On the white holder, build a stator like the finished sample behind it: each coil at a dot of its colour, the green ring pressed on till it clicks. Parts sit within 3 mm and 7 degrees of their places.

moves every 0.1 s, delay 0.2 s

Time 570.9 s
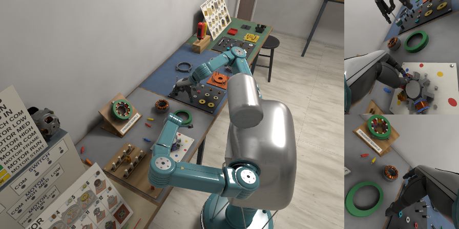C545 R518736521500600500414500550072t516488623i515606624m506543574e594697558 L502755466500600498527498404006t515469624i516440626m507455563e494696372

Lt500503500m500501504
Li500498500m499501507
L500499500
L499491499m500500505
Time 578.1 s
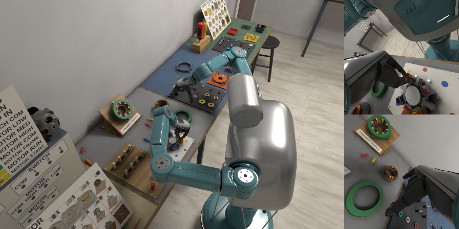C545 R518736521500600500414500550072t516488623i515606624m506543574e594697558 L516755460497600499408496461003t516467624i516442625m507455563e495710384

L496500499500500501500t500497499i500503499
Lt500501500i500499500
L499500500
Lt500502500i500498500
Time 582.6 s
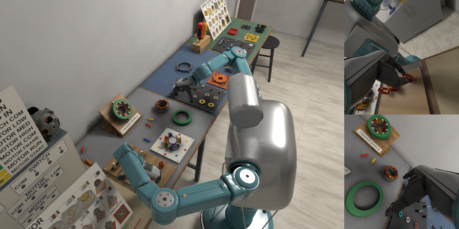C545 R518736521500600500414500550072t516488623i515606624m506543574e594697558 L481754393500600500400500509002t515467624i516443626m507457571e497702343

L521479533500507500500
L531491549500511500500m500500497e493492534
L537498559500513500500e492493548
L540500562500514500500e495494554
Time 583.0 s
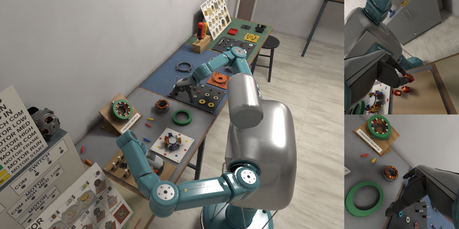C545 R518736521500600500414500550072t516488623i515606624m506543574e594697558 L486743400500600500401500515002t515467624i516443626m507457568e496697348

L541500563500514499500m500499497e499497561
L540500562500513499500e504500565
L537502557501512500500e509501561
L532505549501511500500e512503553
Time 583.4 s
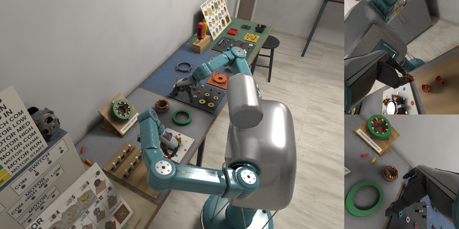C545 R518736521500600500414500550072t516488623i515606624m506543574e594697558 L503742426500600499406500535002t515467624i516443626m507456565e494694371

L522516534501508500500e510508538
L512527520501504500500e505514521
L504526508e501514508
L501519502e499510502
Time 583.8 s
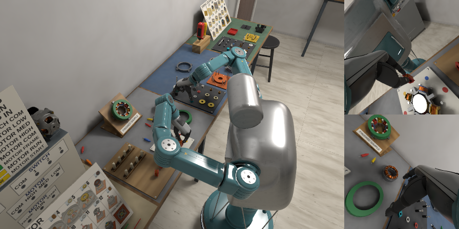C545 R518737521500600500414500550072t516488623i515606624m506543574e594697558 L516746447500600499413500549003t515467624i516443626m507456563e499696394

L500510500
hold
hold
hold
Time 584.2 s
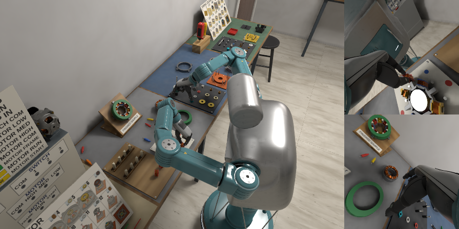C545 R518737521500600500414500550072t516488623i515606624m506543574e594697558 L518754449500600500414500550003t515467624i516443626m507456563e499700396

hold
L499502502500489501500
L498505504500478503500
L498504503500477502500
L498501503500482501500e497497489
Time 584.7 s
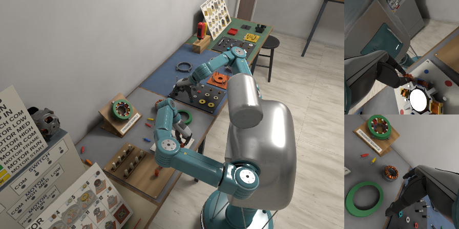C545 R518736521500600500414500550072t516488623i515606624m506543574e594697558 L518754449499600500411499545003t515467624i516443626m507456563e498700395

L497500501500490501500
L497500499
L497500499500506500500
L496500500500513500500
